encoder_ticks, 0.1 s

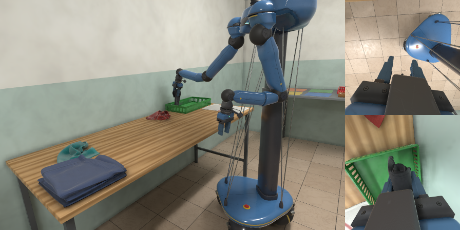R joints 45 39 63 1 -86 -94, 535 -662 171, 21 -18 -96, 73 -63 27, 40. L joints 11 -28 128 7 -97 -64, 273 225 73, 7 -11 -99, -81 -58 1, 45. Torso joints 749. Base. Camera 565 1399 505, 1 -97 -26, -100 1 -5
2559,2495,2763,2063,1065,978,40,2168,1728,3507,2125,939,1320,45,749,0,0,2048

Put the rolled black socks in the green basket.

2560,2523,2672,2063,1132,976,40,2169,1728,3507,2125,939,1320,45,749,0,0,2048
